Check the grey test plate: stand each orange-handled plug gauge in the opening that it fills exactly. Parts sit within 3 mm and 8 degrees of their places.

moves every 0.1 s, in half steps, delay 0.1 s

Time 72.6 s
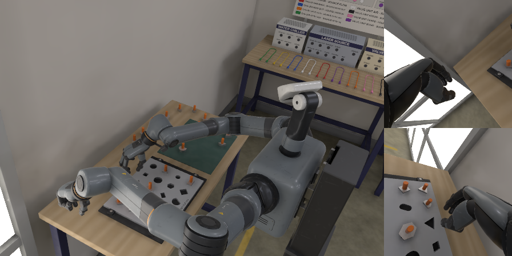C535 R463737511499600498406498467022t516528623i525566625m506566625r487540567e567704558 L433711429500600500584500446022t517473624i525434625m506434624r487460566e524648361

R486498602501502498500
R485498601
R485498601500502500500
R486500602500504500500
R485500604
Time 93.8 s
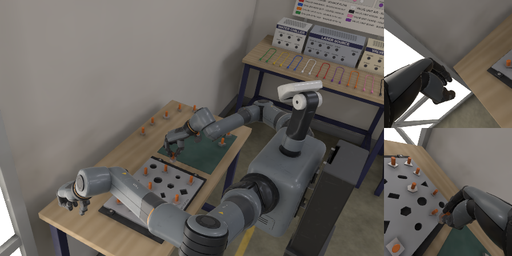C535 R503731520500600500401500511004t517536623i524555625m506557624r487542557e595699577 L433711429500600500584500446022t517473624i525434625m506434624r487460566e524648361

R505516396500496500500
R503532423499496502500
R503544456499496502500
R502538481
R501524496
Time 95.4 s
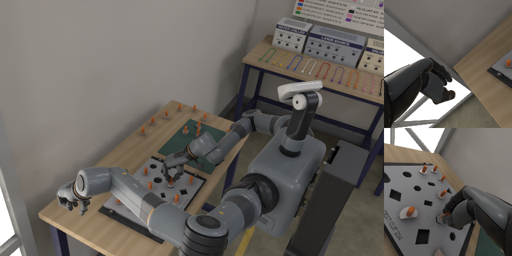C535 R504744501497600498400497504004t517536623i524555625m506557624r487542557e589709571 L433711429500600500584500446022t517473624i525434625m506434624r487460566e524648361

R500510500
R500510500
R502508501
hold
hold
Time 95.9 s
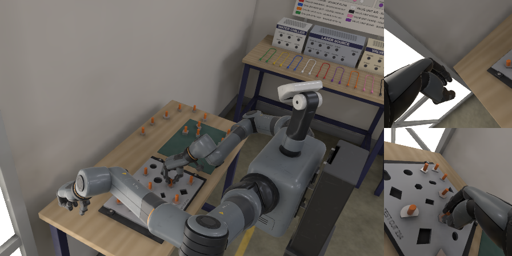C535 R504746501496600498400497504004t517535623i524555625m506556624r486543557e589709571 L433711429500600500584500446022t517473624i525434625m506434624r487460566e524648361

R500502500t500509498m500495498r500501499
Rt500504499i500498499m500498499
R500500500t501500500i500501500m500501500r500499500
Rt500499500r500499501
R500498500t500498500i500502500m500501500
Rt500498500i500502500m500502500
R500492500t500497500i500504500m500503500
R500476500t500494500i501509500m500508500r500499504
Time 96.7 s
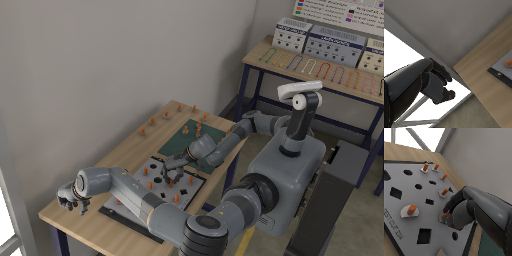C535 R504744501497600498400497504012t517532623i525559625m506560625r487542557e589709571 L433711429500600500584500446022t517473624i525434625m506434624r487460566e524648361

R502460507t500495500r500499505e497476510
R513460539t500497500m500504500r500498506
R522470575m500501500r500499505
R528484595r500500504
R530494602501500498500
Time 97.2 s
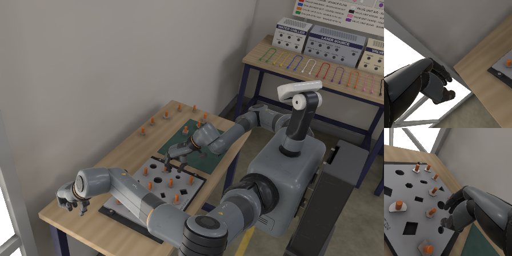C535 R508737518496600498400497504022t517528623i525566625m506566625r487540566e600702578 L434711429500600500584500446022t517473624i525434625m506434624r487460566e524648361

R529498601
R527500600r500500501
R529500601500500497500e583446516
R530498602e573442508
R529498604501502498500e566444502
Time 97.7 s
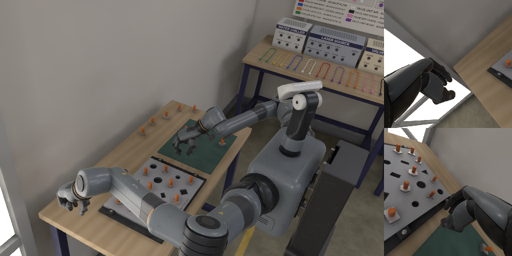C535 R515737543498600498400498504022t517528623i525566625m506566625r487540567e623689583 L433711429500600500584500446022t517473624i525434625m506434624r487460566e524648361

R529498604
R528498602501500498500
R529500601
R529498601
R530500602
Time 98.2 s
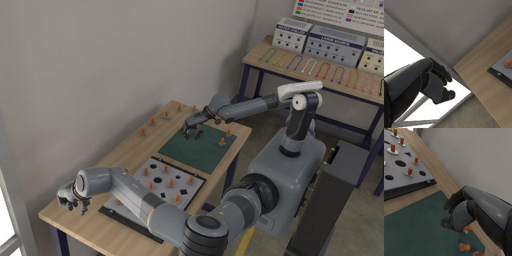C535 R523737571499600499400499505022t517528623i525566625m506566625r487540567e637675581 L433711429500600500584500446022t517473624i525434625m506434624r487460566e524648361

R530500602501502498500
R529502598
R522506580501500498500
R517512558
R510512532
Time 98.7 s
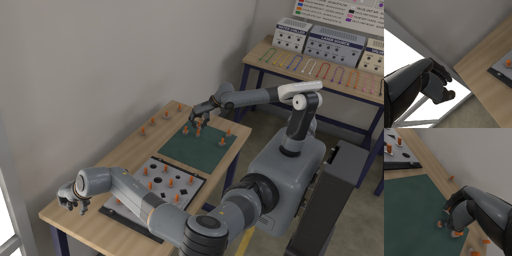C535 R530738595499600500400499505022t517528623i525566625m506566625r487540567e641671579 L433711429500600500584500446022t517473624i525434625m506434624r487460566e524648361

R502508510
R500506500
hold
hold
hold
R500514500
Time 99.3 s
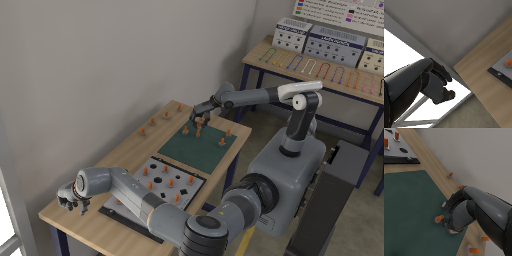C535 R530740596499600500400499505022t517528623i525566625m506566625r487540567e641672580 L433711429500600500584500446022t517473624i525434625m506434624r487460566e524648361

R498528499500500497500t500502500i500498500m500498500
R500532500t500503500i500499500
R500530500500500500500t500501500i500498500m500498500
R500520500t500504500i500495500m500495500
R500510500t500504500m500495500
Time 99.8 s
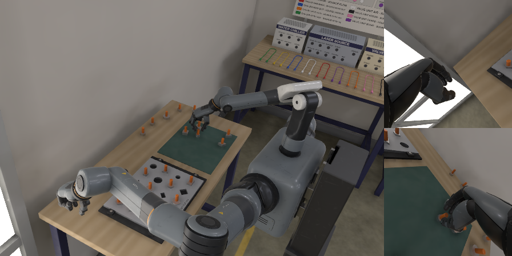C535 R530747596500600500400500505017t517530623i525564625m506563625r487540567e640676580 L433711429500600500584500446022t517473624i525434625m506434624r487460566e524648361

R500504500t500504500i500495500m500495500
Rt500504500i500495500m500495500
Rt500504500i500495500m500495500
Rt500504500i500495500m500495500
Rt500501500i500499500m500499500
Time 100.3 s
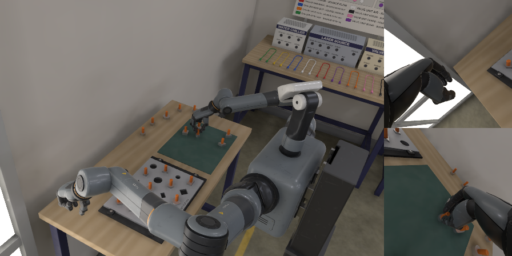C535 R530747596500600500400500505006t517534624i524557625m506557625r487540567e639676580 L433711429500600500584500446022t517473624i525434625m506434624r487460566e524648361

Rt500505498i500498499m500498498r500500499
Rt501509497i500496498m500496497r500500497
Rt501511496i500495498m500495497
R500496500r500500497
R501476498i500495498m500495498r500500497
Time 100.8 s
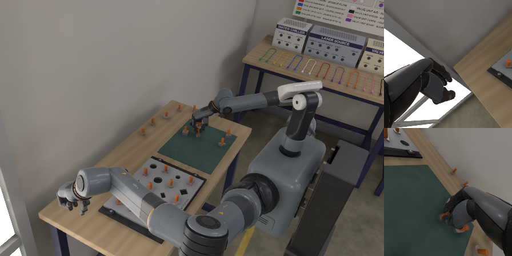C535 R530748596500600500400500505004t517536623i524557625m506556624r487540564e639676580 L433711429500600500584500446022t517473624i525434625m506434624r487460566e524648361

R499452494500496500500t500506499i500496499m500496499r500500497
R493432477500486500500r500500497
R488424451500476500500r500500497
R481444422500470500500t501508498m500496498e492482501
R476474403500470500500t501509497i500495498r500501498e483496505
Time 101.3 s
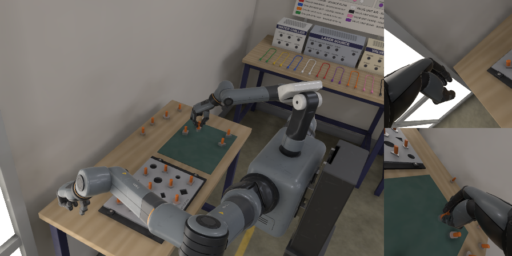C535 R528732586500600500401500489005t517535624i524556625m506556625r487540559e640670580 L434711429500600500584500446022t517473624i525434625m506434624r487460566e524648361

R472492395498470499500m500495498
R472498395498470499500t501510497r500501499
R472500395499470502500r500501499
R473500393499470502500t500507498i500496499m500496498r500501499
R473500390498470499500r500501499
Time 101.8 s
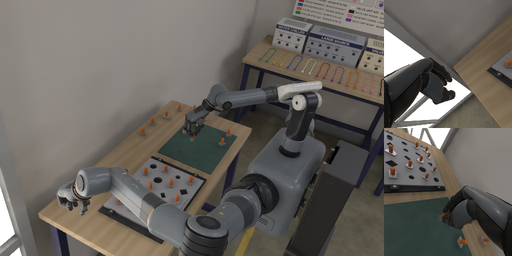C535 R521731560500600500407500464004t517536623i524556625m506556625r487542557e631676583 L433711429500600500584500446022t517473624i525434625m506434624r487460566e524648361

R472500392498470499500
R472500392500470500500
R473502393499470502500
R475508395499472502500e423530494
R475516400500472500500e421528490
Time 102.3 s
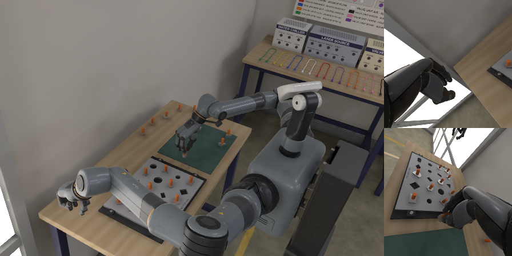C535 R514731530500600500421500439004t517536624i524556625m506556625r486543557e611686583 L433711429500600500584500446022t517473624i525434625m506434624r487460566e524648361

R480532427500476500500
R488544457499482502500t501508497i500495498
R497538482t501509497m500495497
R503526497t501510497
R502514501500500500500
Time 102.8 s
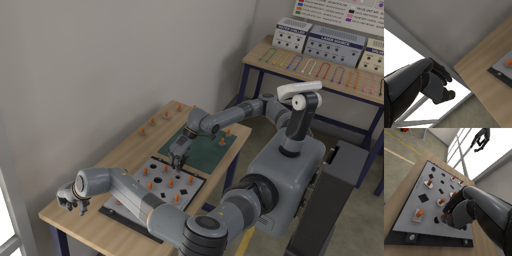C535 R510740516500600500431500427004t517536623i524556625m506556624r486543557e603693581 L433711429500600500584500446022t517473624i525434625m506434624r487460566e524648361

R500506500
R500502500m500495498
hold
hold
hold
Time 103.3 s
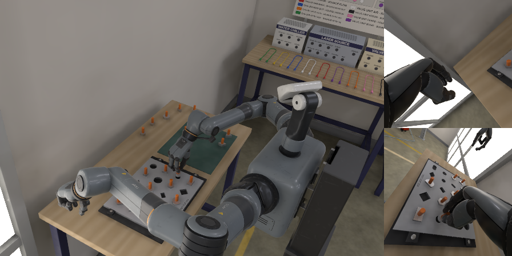C535 R510741516500600500432500427004t517536623i524556625m506556625r486543557e603693581 L433711429500600500584500446022t517473624i525434625m506434624r487460566e524648361

R502502501499500502500
R502508501496500502500
R502510501495500503500
R502510501
R502510501
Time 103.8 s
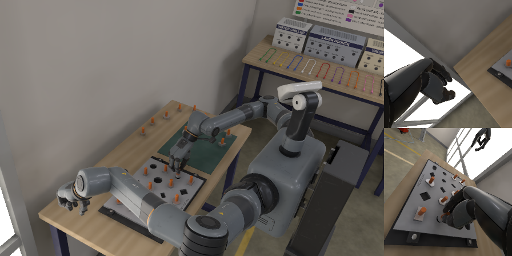C535 R511743516498600497432497427004t517536623i524556625m506556625r486543557e605695581 L433711429500600500584500446022t517473624i525434625m506434624r487460566e524648361

R500512500
R500512500
R500510500
hold
hold
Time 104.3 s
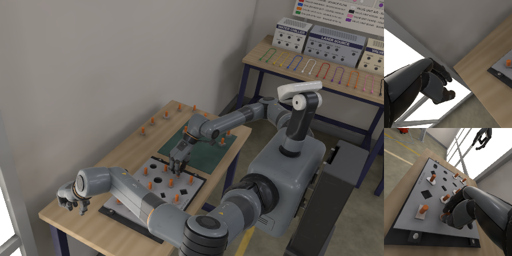C535 R511746516498600497432496427004t517536623i524556625m506556625r486543557e605696581 L433711429500600500584500446022t517473624i525434625m506434624r487460566e524648361

Rt500506498i500496498m500497498
R500502500
Rt500504499i500497499m500497499
R500500500t500502500i500499500m500499500
R500498500t500499500i500501500m500501500
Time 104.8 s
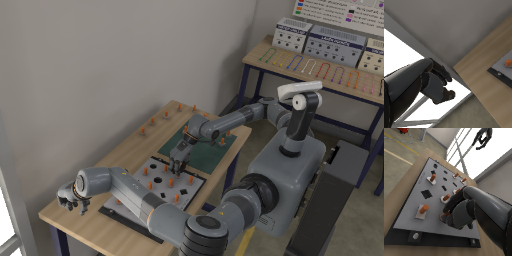C535 R511746516498600497431496427005t517535623i524557624m506556624r486543557e605696581 L434711429500600500584500446022t517473624i525434625m506434624r487460566e524648361

R500498500i500501500m500501500
R500496500t500498500i500502500m500502500
Rt500498500i500503500m500503500
R500492500t500494500i501507500m500508500r500499502
R500476500t500494500i501507500m500508500r500499505
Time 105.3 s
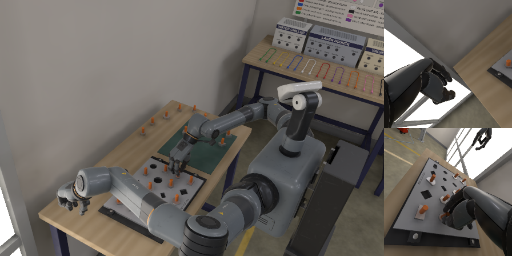C535 R511745516498600497431497427013t517531624i525561624m506561625r487542557e605695581 L433711429500600500584500446022t517473624i525434625m506434624r487460566e524648361

R501462508t500496500r500498506
R503462541m500502500r500499506
R505470573501502498500r500499505
R507484593
R508494602498502499500r500500502
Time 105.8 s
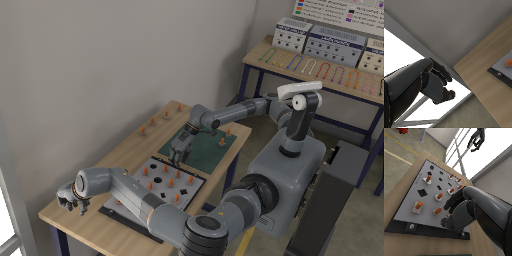C535 R511737527498600498431497428022t517528624i525566624m506566625r487540565e611689583 L433711429500600500584500446022t517473624i525434625m506434624r487460566e524648361

R506498603498504499500
R505500602501504498500e526480503
R505500602
R506500600501502498500
R506500600501504498500
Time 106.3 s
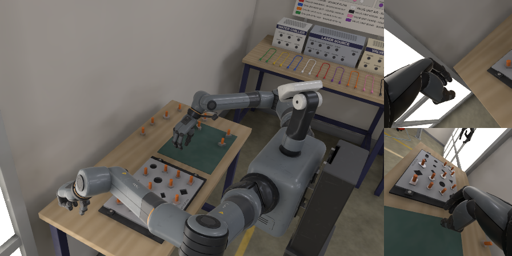C535 R513737558499600498429497430022t517527624i525566624m506566625r487540566e617685584 L433711429500600500584500446022t517473624i525434625m506434624r487460566e524648361

R505500602
R505498602501504498500
R506500600
R506500600503502500500
R505502595503502500500
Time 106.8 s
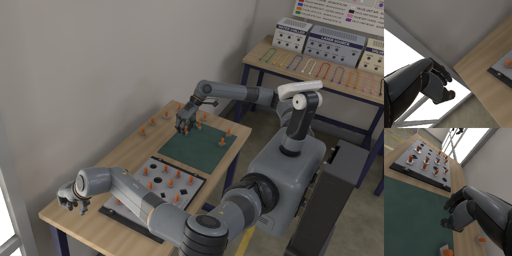C535 R514737586499600499427498432022t517527624i525566624m506566625r487540566e616686584 L433711429500600500584500446022t517473624i525434625m506434624r487460566e524648361

R505508579501504498500e480498499
R505512558
R500510531
R501508508
R500506500
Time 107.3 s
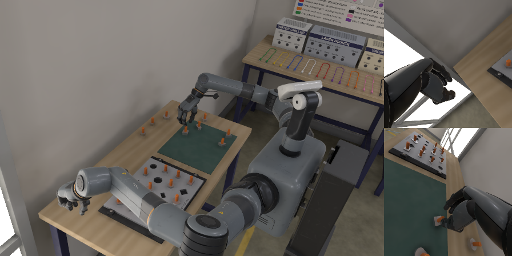C535 R514739599500600499426499433022t517527624i525566624m506566625r487540566e611687583 L433711429500600500584500446022t517473624i525434625m506434624r487460566e524648361

hold
hold
R500502500
R499514502
R497524503503500500500t500502500i500498500m500498500
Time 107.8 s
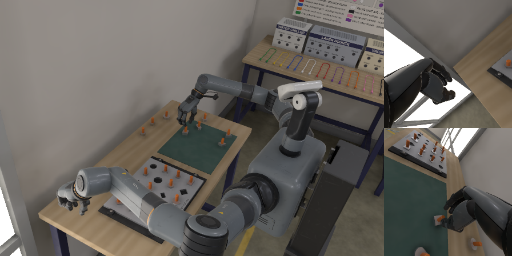C535 R514741600500600500426499433022t517527624i525566624m506566625r487540566e611687583 L433711429500600500584500446022t517473624i525434625m506434624r487460566e524648361

R497530503t500504499i500499499m500498499
R499530502500500500500t500502500i500499500m500498500
R500522500t500504500i500496500m500495500
R502510501i500497501
Rt500504500i500496500m500495500
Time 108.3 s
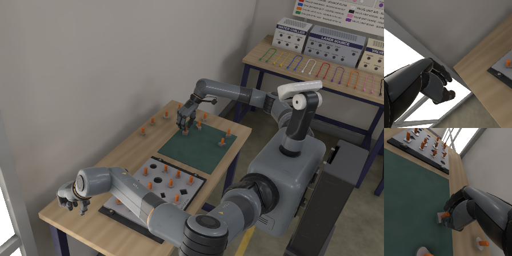C535 R514747600500600500426500433013t517532623i525562625m506561625r487540566e610690583 L433711429500600500584500446022t517473624i525434625m506434624r487460566e524648361

Rt500504500i500495500m500495500
Rt500504500i500495500m500495500
Rt500504500i500495500m500495500
R500500500t500502499i500499499m500499499
Rt501506498i500498499m500498498r500500499
Rt501510496i500496498m500497497r500500497
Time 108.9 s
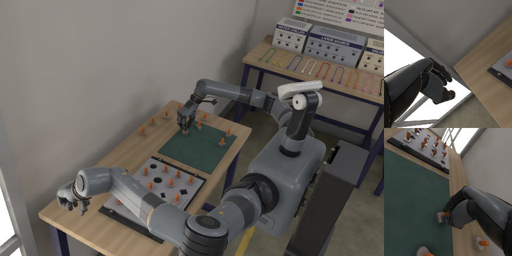C535 R514747600500600500426500433006t517535623i525559625m506557624r487540566e610690583 L433711429500600500584500446022t517473624i525434625m506434624r487460566e524648361

Rm500496498
R500496500i500494498r500500497
R500478500t501508498m500496499r500500497
R499454494500498500500
R499432476500494500500r500500497
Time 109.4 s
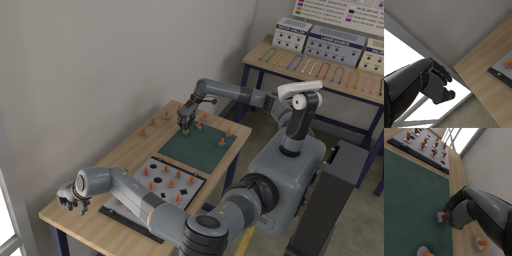C535 R514743600500600500426500433004t517536623i525558624m506556624r487540561e611688583 L433711429500600500584500446022t517473624i525434625m506434624r487460566e524648361

R501424452500490500500
R502444424500488500500r500501497e523474503
R504470403500486500500e523478503
R503490394498486499500
R503498392498486499500r500501499
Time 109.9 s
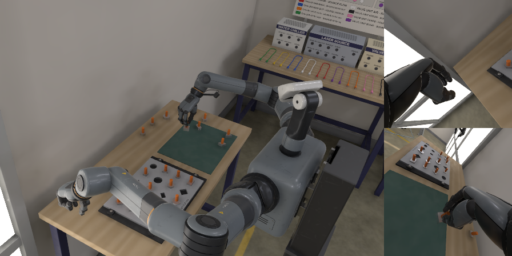C535 R515731578500600501434500425004t517536623i525558624m506555624r487541558e616683584 L434711429500600500584500446022t517473624i525434625m506434624r487460566e524649361

R503500392500486500500
R505500393500486500500
R503500392497488500500
R503500392497488500500
R503500392499486502500e478506498
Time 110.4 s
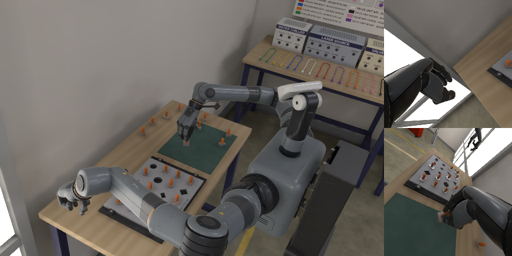C535 R516731548500600500444500417004t517536623i525558624m506555624r487542557e615684584 L433711429500600500584500446022t517473624i525434625m506434624r487460566e524648361

R503500392500486500500e473504499
R502500393500486500500e464508497
R503500392498486499500e460512496
R501498390497488500500
R503502392499488502500
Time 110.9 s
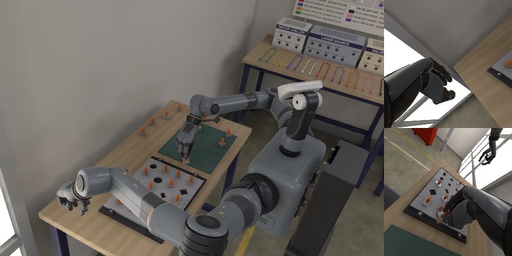C535 R517731519500600500455500411004t517536623i525558624m506555624r487542557e604687583 L433711429500600500584500446022t517473624i525434625m506434624r487460566e524648361

R503508392499486502500
R502516399499486502500
R502532427500490500500
R501542457500492500500
R501536483
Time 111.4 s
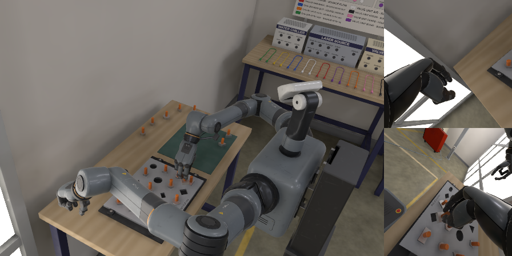C535 R518736497500600500465500406004t517536623i525558624m506555624r487542557e591694578 L433711429500600500584500446022t517473624i525434625m506434624r487460566e524648361

R503524497
R502516501
R500508500
hold
hold
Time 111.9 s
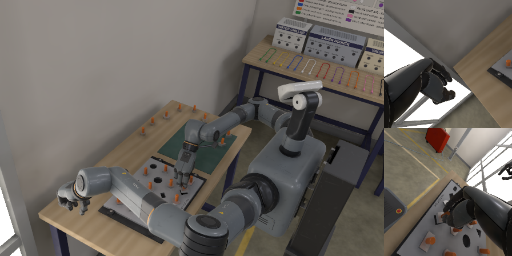C535 R518741495500600500466500406004t517536623i525558624m506555624r487542557e592696577 L433711429500600500584500446022t517473624i525434625m506434624r487460566e524648361

hold
R502500501
R500504503497496503500
R502508504496492505500
R502510504496492505500
R500510503
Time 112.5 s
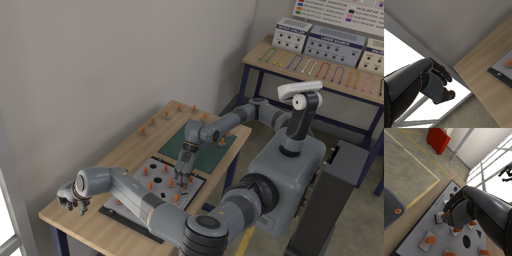C535 R518743496497600497470497405004t517536623i525558624m506555624r487542557e593697578 L433711429500600500584500446022t517473624i525434625m506434624r487460566e524648361

R500510500
R501510498
R501512498
R500508500500498500500
hold
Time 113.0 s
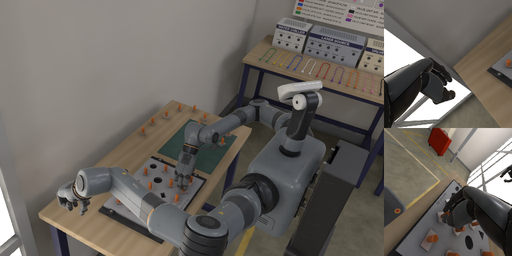C535 R518746496497600497470496405004t517536623i525558624m506555624r487542557e593698577 L433711429500600500584500446022t517473624i525434625m506434624r487460566e524648361

hold
Rt500506498i500496499m500498499
R500498500t500501500i500499500m500499500
Rt500499500i500501500m500501500
R500498500t500499500i500501500m500502500
R500496500t500498500i500502500m500502500
R502492501t500498500i500502500m500503500
R502478501t500493500i501507500m500508500r500499502
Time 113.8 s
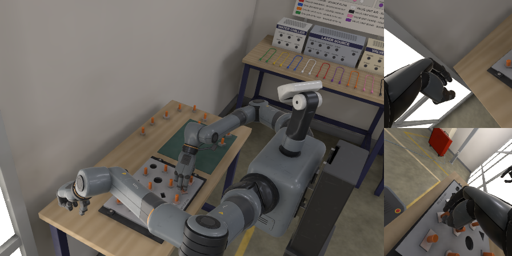C535 R518745496497600497471496404009t517534623i525561625m506558625r487542557e593698577 L433711429500600500584500446022t517473624i525434625m506434624r487460566e524648361

R503462505500502500500t500494500r500499505
R518462535498512499500i500503500r500498506
R533472568500524497500m500502500r500499506e578464530
R544486585501530498500m500501500r500500504e597458527
R549494592501530498500r500500503e606456519
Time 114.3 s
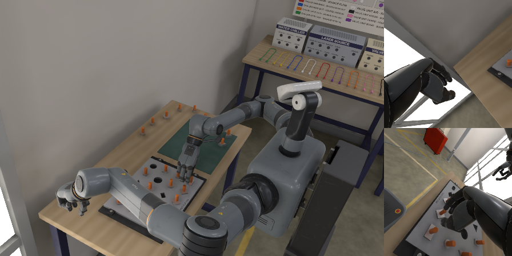C535 R524737508498600498457497410021t517528623i525566625m506566625r487540565e608690582 L433711429500600500584500446022t517473624i525434625m506434624r487460566e524648361

R548498593500528497500
R546500592500528497500
R546500592501530498500
R546500592501530498500
R546500592501530498500
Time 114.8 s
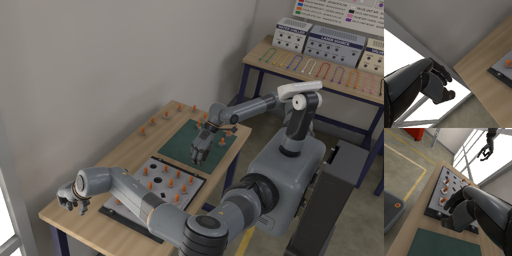C535 R537737534498600498433497426022t517528623i525566625m506566625r487540566e636674581 L433711429500600500584500446022t517473624i525434625m506434624r487460566e524648361

R545500593501528498500
R545498593501528498500
R546498592501530498500
R546498592501530498500
R546498592501530498500
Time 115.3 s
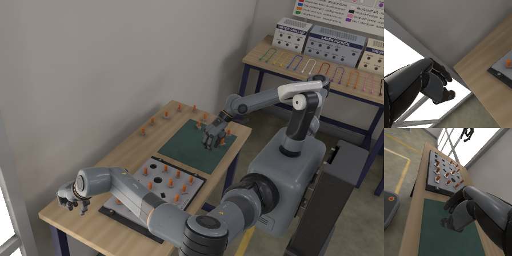C535 R549737560499600499415498448022t517528623i525566625m506566625r487540566e651654571 L433711429500600500584500446022t517473624i525434625m506434624r487460566e524648361

R546500592501528498500
R545502591501528498500
R538508574501524498500
R527512553501518498500
R516512528500510500500
